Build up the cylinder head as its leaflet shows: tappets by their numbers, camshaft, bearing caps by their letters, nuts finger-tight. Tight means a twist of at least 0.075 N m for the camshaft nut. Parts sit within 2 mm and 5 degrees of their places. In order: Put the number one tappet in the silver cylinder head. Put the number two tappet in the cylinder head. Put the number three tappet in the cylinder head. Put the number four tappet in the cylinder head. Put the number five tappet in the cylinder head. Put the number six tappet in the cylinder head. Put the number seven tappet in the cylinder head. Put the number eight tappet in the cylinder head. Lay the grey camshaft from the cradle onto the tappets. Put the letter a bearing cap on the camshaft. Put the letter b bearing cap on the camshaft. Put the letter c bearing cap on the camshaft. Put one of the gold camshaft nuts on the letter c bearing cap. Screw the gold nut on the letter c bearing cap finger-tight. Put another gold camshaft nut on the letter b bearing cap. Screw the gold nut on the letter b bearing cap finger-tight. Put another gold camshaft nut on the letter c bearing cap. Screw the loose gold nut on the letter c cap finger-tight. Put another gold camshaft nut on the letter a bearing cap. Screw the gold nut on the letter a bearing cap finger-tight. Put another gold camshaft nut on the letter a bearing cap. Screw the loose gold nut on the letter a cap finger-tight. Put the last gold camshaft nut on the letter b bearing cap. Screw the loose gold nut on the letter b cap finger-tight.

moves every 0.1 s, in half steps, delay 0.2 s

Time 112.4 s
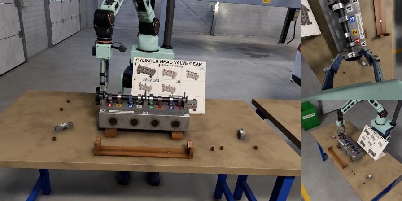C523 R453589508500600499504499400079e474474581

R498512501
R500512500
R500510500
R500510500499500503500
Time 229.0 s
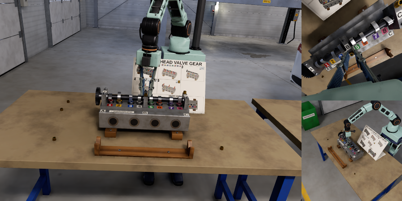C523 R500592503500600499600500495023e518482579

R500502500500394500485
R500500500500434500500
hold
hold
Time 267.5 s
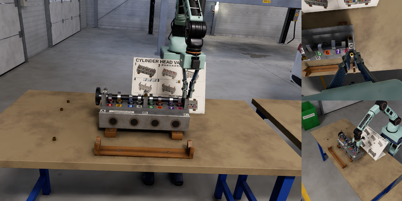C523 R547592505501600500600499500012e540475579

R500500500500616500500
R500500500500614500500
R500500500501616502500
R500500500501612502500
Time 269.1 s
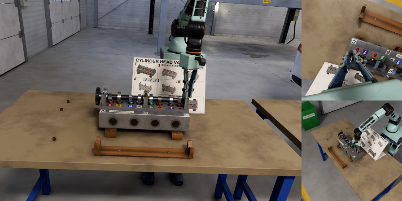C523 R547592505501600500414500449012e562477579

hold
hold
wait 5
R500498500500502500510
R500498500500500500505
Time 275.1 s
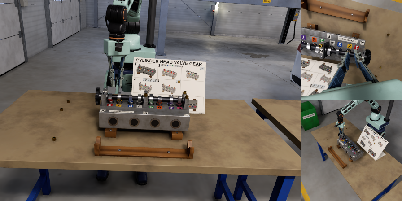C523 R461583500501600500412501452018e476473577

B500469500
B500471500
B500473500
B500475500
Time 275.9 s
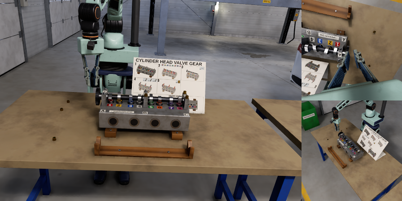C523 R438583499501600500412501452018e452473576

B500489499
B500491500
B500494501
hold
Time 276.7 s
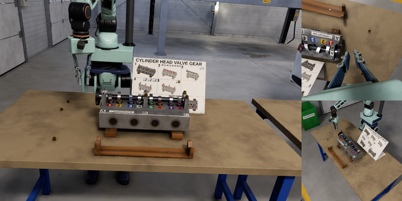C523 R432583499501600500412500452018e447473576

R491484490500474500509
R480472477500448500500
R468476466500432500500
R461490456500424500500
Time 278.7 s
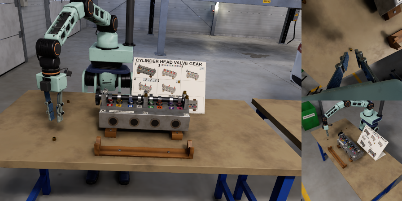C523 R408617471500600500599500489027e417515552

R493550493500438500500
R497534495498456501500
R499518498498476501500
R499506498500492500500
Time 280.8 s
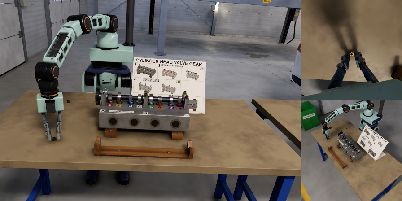C523 R406635470500600500593500537020e415531550

R500500500500500500500
hold
hold
hold
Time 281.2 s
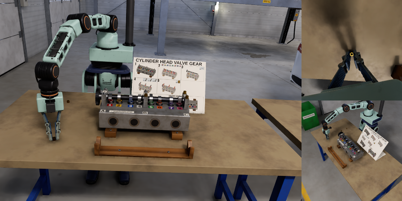C523 R406635470500600499593500537012e415530550

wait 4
R500480500500494500500
R501456502500484500500
R508438504500462500500
R517436510500440500500
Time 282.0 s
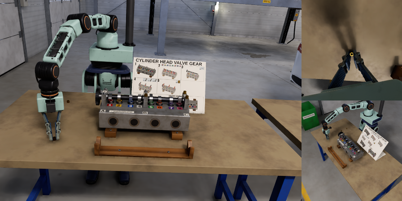C523 R406633470500600499592500540012e415526551

R526438517502428499500
R528438520502424499500
R532442522502426499500
R534444523500426500500
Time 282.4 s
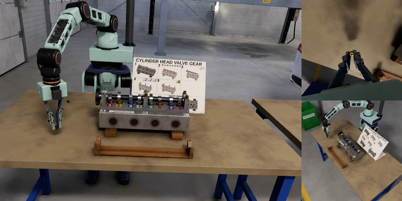C523 R410619472501600499565500576012e413512554

R537446523500428500500
R536446524502428499500
R536448524503428501500
R538446525500424500500
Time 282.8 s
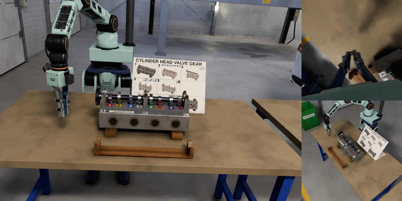C523 R417607477501600499516501599012e413500559

R540448526500426500500e490462524
R538450525502428499500
R538450525502428499500
R540452526502428499500
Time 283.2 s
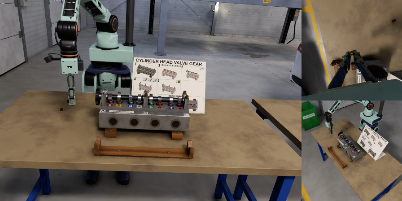C523 R427594484501600499455501589012e411491564

R543452529500426500500
R545456528500426500500
R546462529502426499500
R550468531502428499500
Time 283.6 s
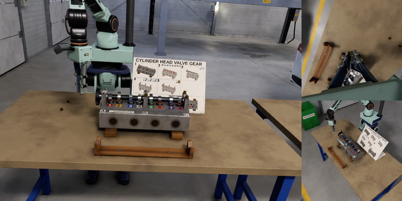C523 R435585489501600499418501558012e411484569

R554480534500428500500
R557496534500428500500
R553516532502426499500
R543532524502434499500
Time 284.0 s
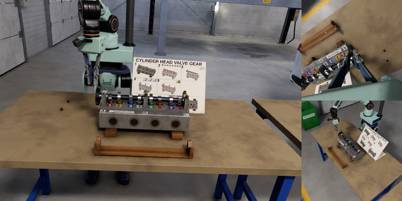C523 R446579496500600500400500506012e412480572

R527536515500456500500
R510530508500480500500
R501516502
hold
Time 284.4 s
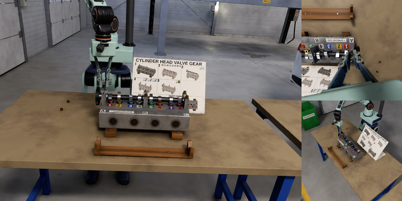C523 R454586501500600500406500465012e412482570

R500500500500500500500
R500500500
hold
hold
hold
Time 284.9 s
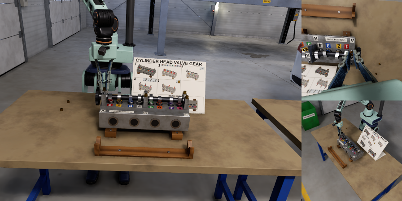C523 R453587501500600500406500465012e411483570

R500502500
R500508500
R499512498
R499512498
R500510500
R500510500
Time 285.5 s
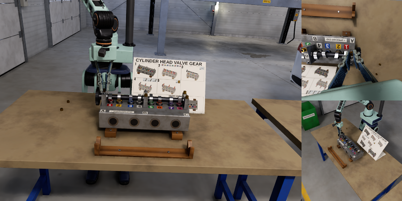C523 R453589501500600500406500465012e411484569

R500508500
hold
hold
R500502500500550500500
R500500500500600500500
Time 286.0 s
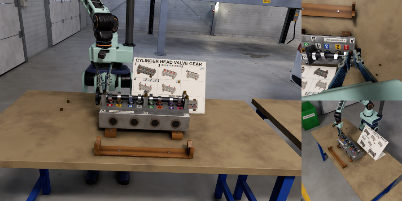C523 R453590501500600500406500465012e411484569

R500500500500618500500
R500500500500620500500
R500500500500618500500
R500500500500620500500
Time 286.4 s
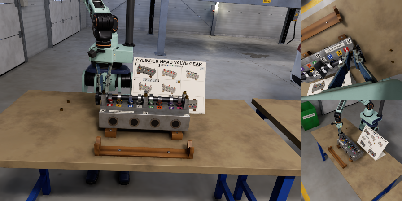C523 R453590501501600500406501533012e418480570

R498500501501620502500
R498500501501620502500
R498500501501622502500
R498500501501620502500
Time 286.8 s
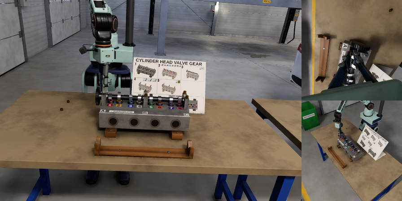C523 R453590501501600500478501597012e425476572

R498500501501622502500
R498500501501618502500e529492504
R500500500501620502500
R500500500500622500500
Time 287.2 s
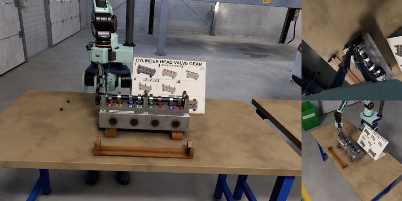C523 R453590501501600500553500585012e432474573

R500500500500620500500
R500500500501620502500
R500500500501620502500
R500500500498620501500
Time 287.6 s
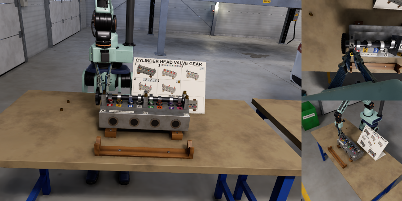C523 R453590501501600500599499511012e440474574

R500500500498618501500
R500500500500620500500
R500500500500620500500
R500500500501618502500
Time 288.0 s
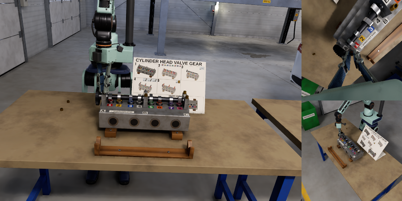C523 R453590501500600500571499429012e448474575

R500500500501622502500
R500500500498620501500
R500500500498622501500
R499500498500618500500
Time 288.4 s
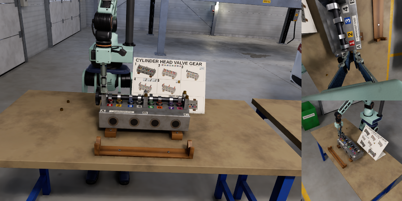C523 R453591501500600500488500401012e455475576

R499500498501622502500
R499500498500612500510
R500500500500568500506
R500500500500526500500
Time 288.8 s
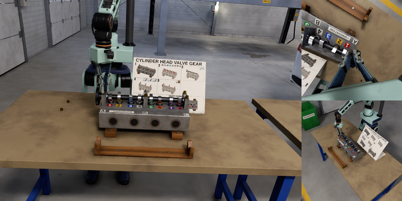C523 R453591501500600501416501446012e463478577

hold
R500500500499490503500
R498500501498448501500
R501502502500406500500
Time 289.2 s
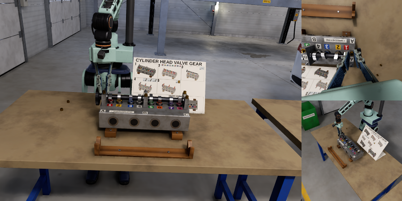C523 R453591501500600500407500463018e464478577

R498502501500384500500
R500500500500380500500
R500498500500380500500
R500500500500378500500
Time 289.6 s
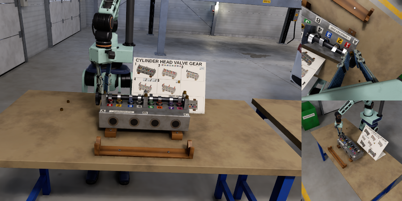C523 R453591501500600500460500408018e457476576

R500500500502382499500
R500500500502380499500
R500500500500382500500
R500500500499380498500
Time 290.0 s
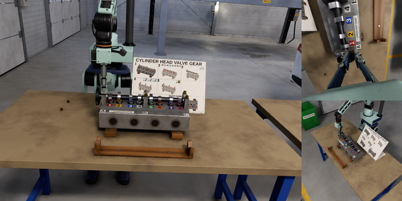C523 R453591501500600500537500407018e449474575

R500500500500380500500
R498500501500380500500
R500500500500382500500
R500500500500380500500
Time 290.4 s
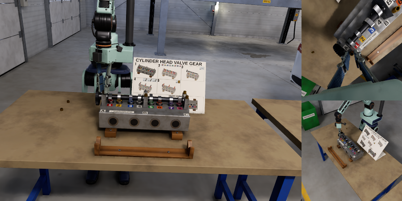C523 R453591501500600500596500471018e442474575

R500502500502378499500
R500502500502378499500
R500500500500380500500
R500500500500380500500
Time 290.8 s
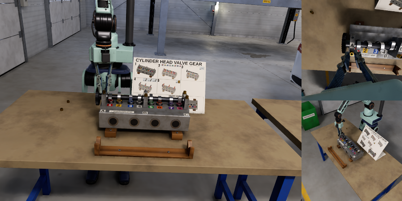C523 R453591501501600500582500557018e434475573

R500500500500380500500
R499500498500380500500e458512495
R500500500500380500500
R500500500499382498500
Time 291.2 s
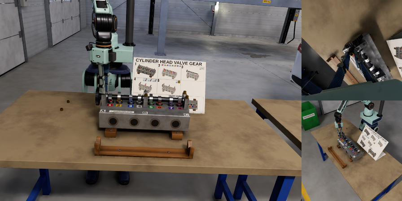C523 R453591501500600500506500600018e426476572

R500500500499380498500
R498502501500380500500
R500500500500382500500
R502500499500380500500
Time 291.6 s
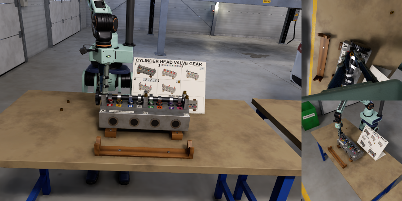C523 R453591501500600500419501559018e418479571

R500500500500380500500
R500502500500388500489
R500500500500428500500
hold
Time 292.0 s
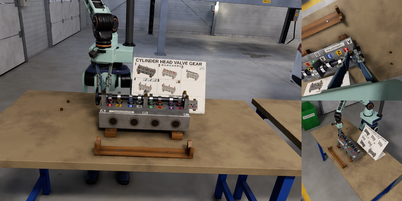C523 R453590501500600500401500485018e412484569

R498500501500496500500
hold
hold
hold
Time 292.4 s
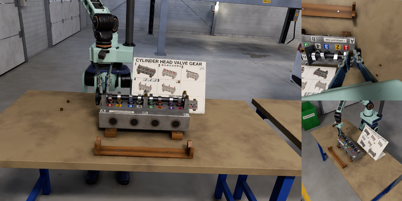C523 R453591501500600500406500465012e411484569

hold
R498500501500550500500
R498500501500600500500
R500500500501620502500
R500500500501622502500
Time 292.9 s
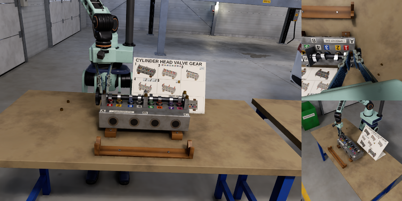C523 R453591501501600499401501489012e413482570

R500500500500620500500
R500500500500622500500
R500500500501620502500
R500500500501622502500
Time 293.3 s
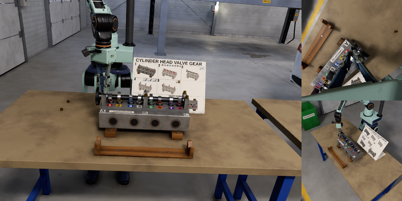C523 R453591501501600500429501571012e421478571

R500500500500620500500
R500500500500618500500
R500500500501618502500
R500500500501618502500
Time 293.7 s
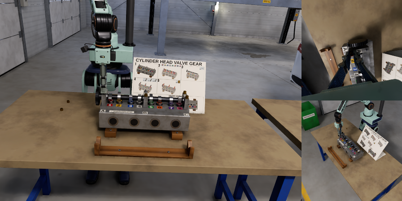C523 R453591501501600500523500597012e429476573

R500500500500622500500
R500500500500620500500
R500500500501620502500
R500500500501620502500e528498503
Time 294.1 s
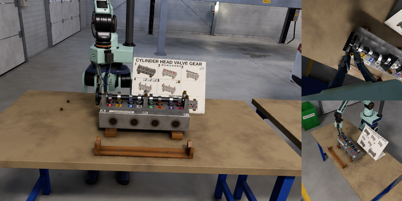C523 R453591501501600500585499553012e437474574

R500500500500622500500
R499500498500622500500
R499500498500620500500
R499500498500622500500
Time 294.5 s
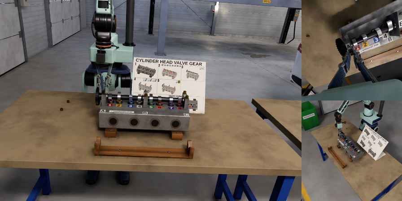C523 R453591501501600500595499467012e443474574

R499500498501618502500
R500500500499618503500
R500500500499620503500
R498500501500620500500
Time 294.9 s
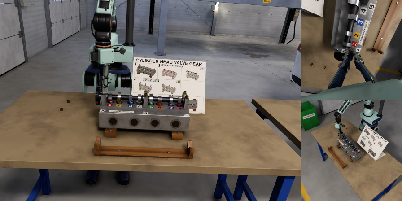C523 R453591501501600500533500406012e451475575

R498500501500620500500
R498500501501620502500
R498498501501620502500
R498498501501614502510
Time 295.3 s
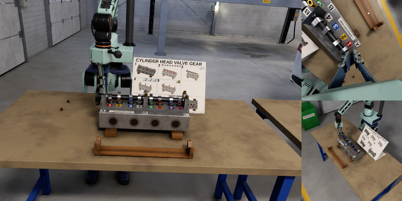C523 R453591501501600500447500415012e458476576

R498498501501570502506
R500498500501524502500
hold
R502502499500490500500
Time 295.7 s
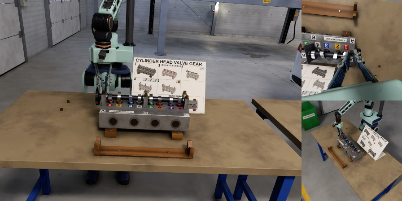C523 R453591501501600500406501465019e463478577

R500500500500450500500
R500498500500406500500
R498498501500384500500
R500500500499380498500
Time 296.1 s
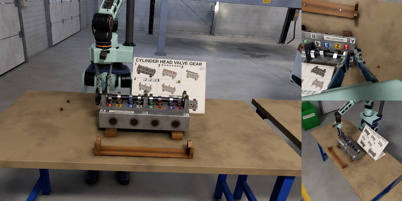C523 R453591501500600500418501443019e460477576

R500500500499380498500
R500500500500380500500
R500500500500382500500
R500500500500380500500
